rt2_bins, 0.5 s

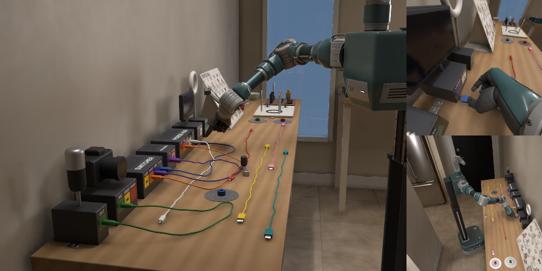R 480 -531 48, 51 -21 -83, -39 -92 0, 7, tips 15 31 123, 16 62 125, 6 44 73, -10 41 65, -21 39 59. Base. Camera 708 1234 454, -11 -97 -23, -99 12 -2

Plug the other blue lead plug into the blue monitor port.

0 133 130 107 131 135 156 224 128 128 128 128 129 128 128 128 129 128 128 129 128 129 128 128 128 128
